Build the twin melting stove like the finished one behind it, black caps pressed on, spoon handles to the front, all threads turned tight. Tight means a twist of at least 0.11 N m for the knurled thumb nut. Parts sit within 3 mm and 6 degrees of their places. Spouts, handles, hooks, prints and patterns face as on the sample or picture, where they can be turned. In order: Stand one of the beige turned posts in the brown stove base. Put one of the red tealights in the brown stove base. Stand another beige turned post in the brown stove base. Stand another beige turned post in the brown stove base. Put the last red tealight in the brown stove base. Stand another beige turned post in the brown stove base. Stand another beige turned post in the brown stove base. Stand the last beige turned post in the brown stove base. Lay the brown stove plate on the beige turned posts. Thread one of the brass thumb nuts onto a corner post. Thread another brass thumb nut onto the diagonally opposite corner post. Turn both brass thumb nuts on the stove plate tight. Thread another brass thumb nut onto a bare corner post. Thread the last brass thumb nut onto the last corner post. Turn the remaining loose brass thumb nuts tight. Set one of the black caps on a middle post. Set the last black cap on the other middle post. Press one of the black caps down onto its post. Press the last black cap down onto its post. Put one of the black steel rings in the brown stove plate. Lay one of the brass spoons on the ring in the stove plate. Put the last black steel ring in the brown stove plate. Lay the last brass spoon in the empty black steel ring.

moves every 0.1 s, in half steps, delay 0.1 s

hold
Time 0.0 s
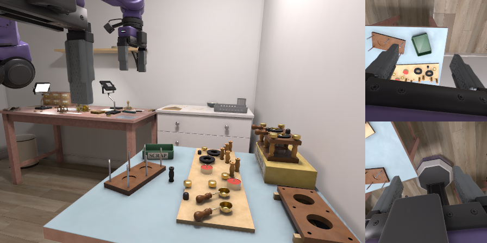C512 R464507301500600500462500407094e385454274 L458492429500600500538500593094e391428378

Le494496509
Le486488524
Le478482535
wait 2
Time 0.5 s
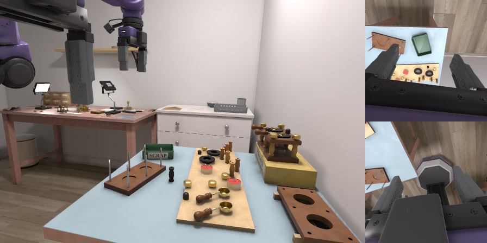C512 R464508301500600500462500407094e385454274 L458492429500600500538500593094e390427381

hold
hold
hold
B500500504
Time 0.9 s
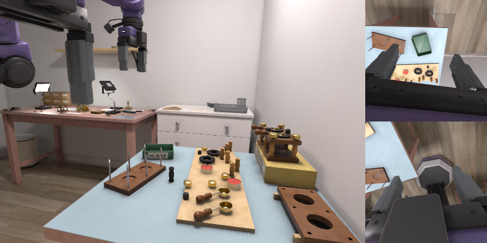C512 R464508301500600500462500407094e385454274 L458492429500600500538500593094e389426383

B500500513
B500500526
L499500504 B500500539
R501500504 B500500551
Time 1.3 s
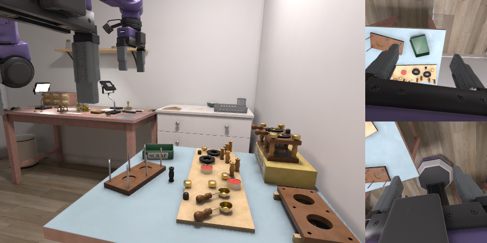C512 R466508305500600500465500406094e387454275 L456492432500600501535499594094e388426385

B500500561
R499498504 L497500503 B500500570
R499498504 B500500576
B500500581
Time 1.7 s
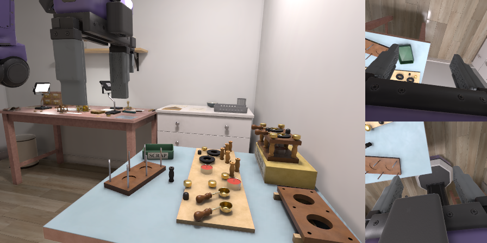C512 R471508324500600500478500402094e399454285 L444492449500600500522500598094e382425393

B500500584
B500500585
B500500583
B500500580
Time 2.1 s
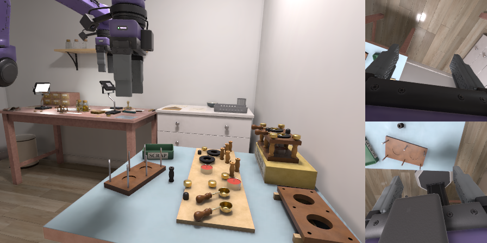C512 R474507360500600500503500400094e413454302 L415492474500600500497500600094e371425403

B500500574
B500500567
B500500557
B500500547
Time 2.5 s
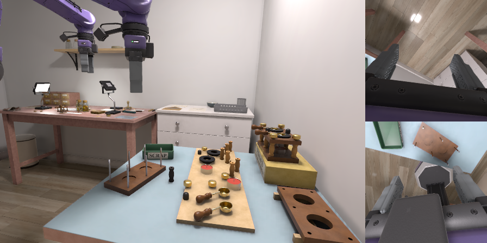C512 R469507390500600500524500403094e421454320 L388492488500600500476500597094e360425410

R502500496 B500500535
L503498497 B500500523
hold
R502500496 L505498496 B507500502
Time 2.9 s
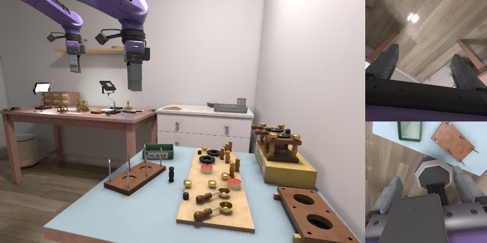C512 R464507403500600500534500406094e424454330 L374492493500600500466500594094e353425413

B520500499
B536500499
B549500499
B559500499
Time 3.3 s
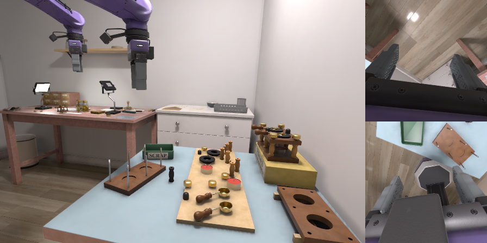C512 R469506406501600501535500406094e431454332 L378492495500600501465500594094e360425415

B565500499
B566500499
B563500499
B556500500
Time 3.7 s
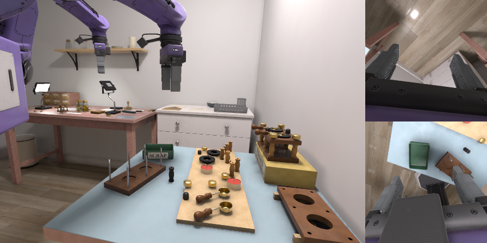C512 R494508415500600500534500406094e454454341 L403492504500600500465500594094e383425424

B545500500
B532500500
B517500499
B505500494
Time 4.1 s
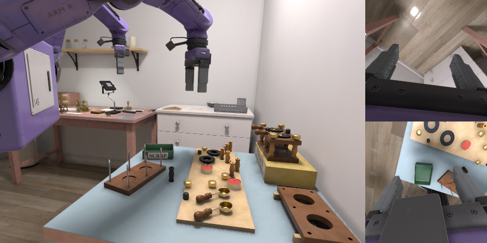C512 R513508421500600500534500406094e472454347 L422493511499600500466500594094e401426430

B499500482
B499500466
R502500496 L503500498 B500500450
B500500437
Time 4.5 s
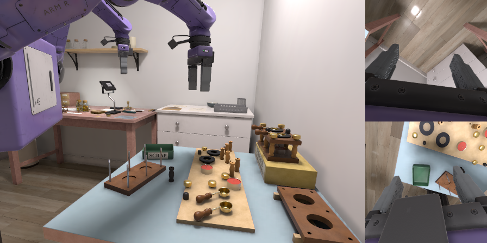C512 R514507416500600500530500405094e472454344 L427492509500600500470500595094e404425430

R506502495 L509500498 B500500428
B500500424
B500500424
B500500428
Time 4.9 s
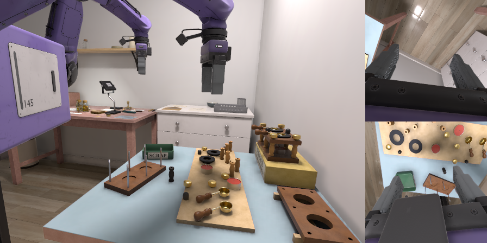C512 R521508389500600500512500401094e465454327 L454492498500600500488500599094e415426424

B500500436
B500500448
B500500463
L496500503 B500500481
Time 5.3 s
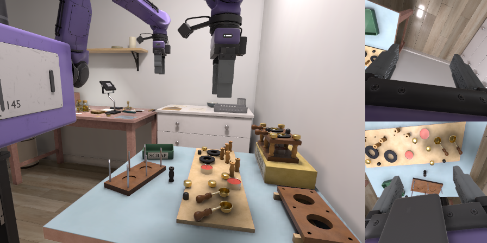C512 R523508363500600500494500400094e456454312 L476492482500600500506500600094e425426417

R498500504
R499500506 L496502504
hold
hold
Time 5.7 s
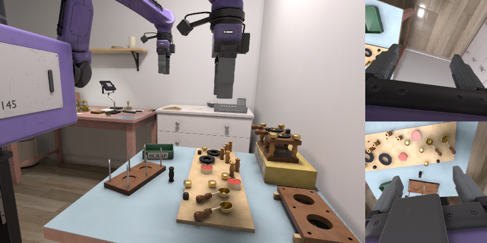C512 R522507359500600500490500400094e454454310 L480492479500600500510500600094e426426416

hold
hold
hold
hold
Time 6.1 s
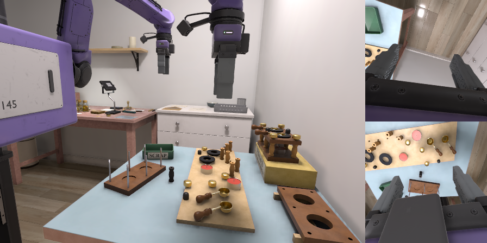C512 R522507359500600500490500400094e454454310 L479492479500600500510500600094e426425416

L503502499
L511506496500502500500
L529518492497504501500e512500517
L552534486494506499500e521502530
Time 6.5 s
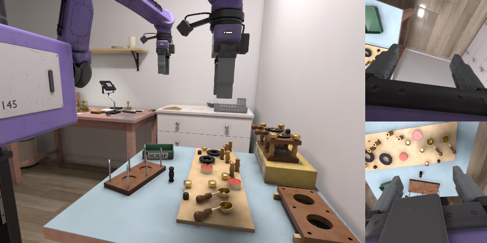C512 R522507359500600500490500400094e454454310 L479493479500600500510500600094e426426416

L577552476492508498500e530504547
L599568463487510496500e540508558
L622578445484512492500e547512571
L640588422475512487500e554520583
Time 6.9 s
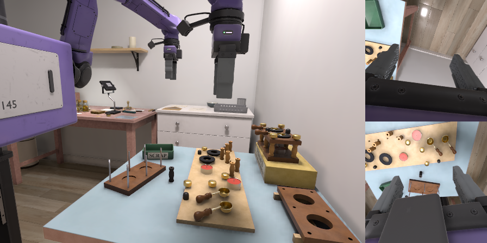C512 R522507359500600500490500400094e454454310 L490499476500600497514503599094e430426422

L654588398469510482500e558528594
L658584378462510478500e561538602
L650572358459516479500e559546601
L619560347465534485500e557554591
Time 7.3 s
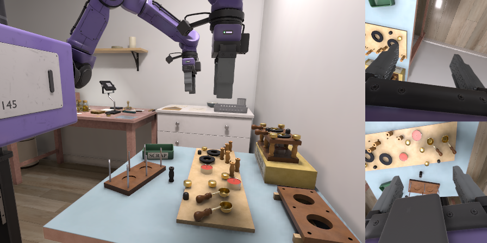C512 R522507359500600500490500400094e454454310 L512513463506598482521517596094e440430435

L576550344478562495500e557558573
L534542352493590501500e556560553
L508532368504608502500e555560539
L500520393510614498500e552562530
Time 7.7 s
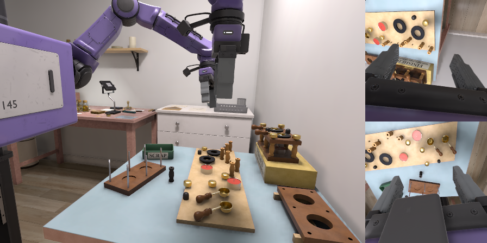C512 R522507359500600500490500400094e454454310 L528523439502594466546529584094e449439448

L505506420512610495500e548562529
L516492445512602490500e544562529
L527482469513590484500e539560529
L538474490512578481500e533558528
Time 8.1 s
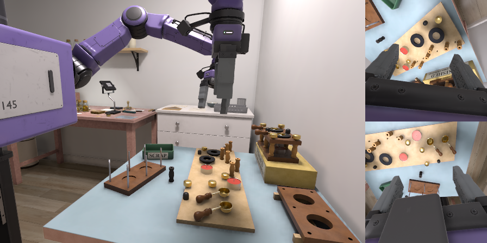C512 R522507359500600500490500400094e454454310 L528525424485596476587524544094e457449452

L545468509513566478500e527554527
L550464525513554478500e523552525
L548464538513544479500e517548524
L546464546512534481500e513542522
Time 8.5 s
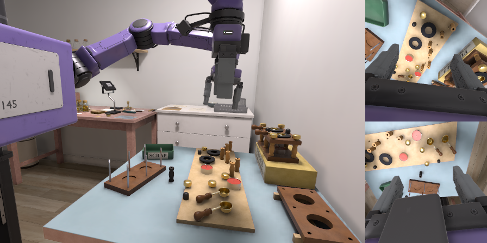C512 R522508359500600500490500400094e454454310 L535521423488599489599513507094e462457456

L540468549513526484500e508536520
L534472548512518486500e507530517
L525478544510512489500e504524513
L518484536506508492500e503518513
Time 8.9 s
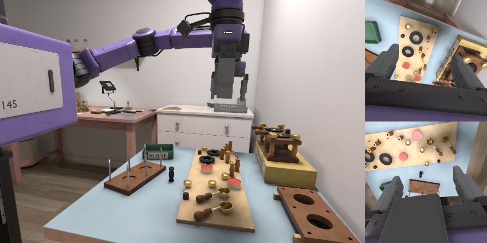C512 R522507359500600500490500400094e454454310 L541515431496600497599504491094e464464459

L512490524e501512507
hold
hold
L500500500501500498500
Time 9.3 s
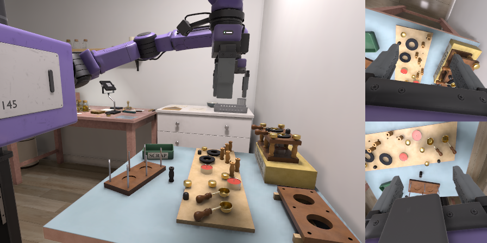C512 R522507359500600500490500400094e454454310 L544513435500600499599500487094e464466461

L500500500
hold
hold
hold
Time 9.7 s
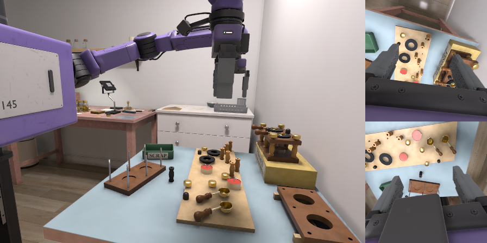C512 R522507359500600500490500400094e454454310 L544513436500600500599500487094e464466461

R503502499496500498500
R505506498494500495500
R512512499488500487500
R518516500484500483500e501504507
R524520501479498476500e501504512
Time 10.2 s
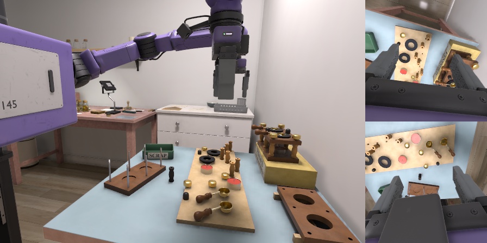C512 R523509359504600496490497401094e454454311 L544513436500600500599500487094e464466461

R532522503475496470500e504506515
R538522508471494461500e501504521
R545520518470490453500e499504524
R549514531470486444500e499504529
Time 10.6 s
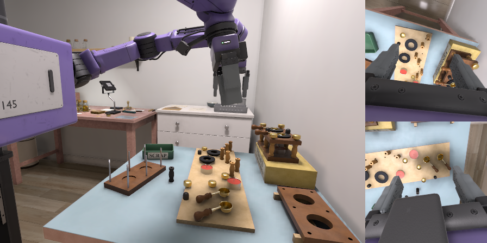C512 R528512360520596483490484402094e454455313 L544513436500600500599500487094e464466461

R552506548472480439500e498506530
R550498570475472434500e499506533
R544490596480462429500e498508535
R533484626486452426500e496508538
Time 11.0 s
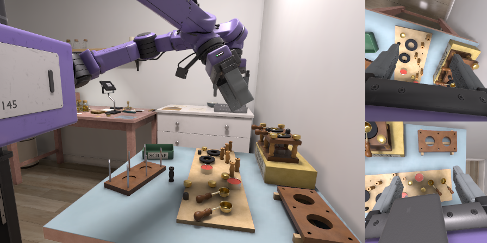C512 R536513367552581473494472404094e454456318 L544513436500600500599500487094e464466461

R514480659493440425500e495510540
R488476693501428427500e495510542
R458472723508412430500e494508539
R435458736515398438500e495506529
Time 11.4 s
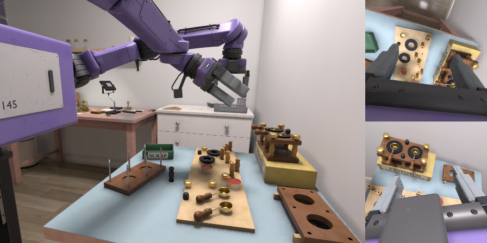C512 R539510392585552492512467406094e454458324 L544513436500600500599500487094e464466461

R432440716519394449500e496498509
R449418669515398461500e498490486
R473406612510410471500e501482467
R490402564502418479500e502478452
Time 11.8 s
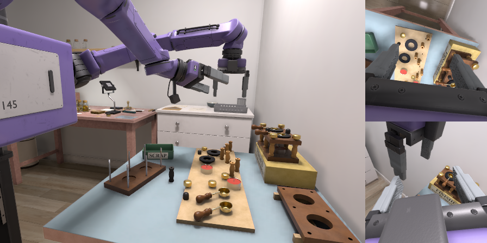C512 R530501425586526544551466421094e453458328 L544513436500600500599500487094e464466461

R494408530495424484500e501478445
R489422508485428486500e498478441
R482438487477432488500e498480441
R478458469470438494500
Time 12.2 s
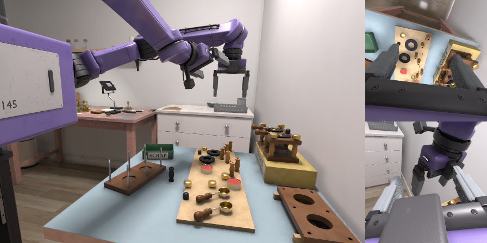C512 R528487431563521575574458448094e452454321 L544513436500600500599500487094e464466461

R472482457463444502500
R467508454461450512500e500494464
R458534459459456524500e505506480
R454556463455464536500e512516495
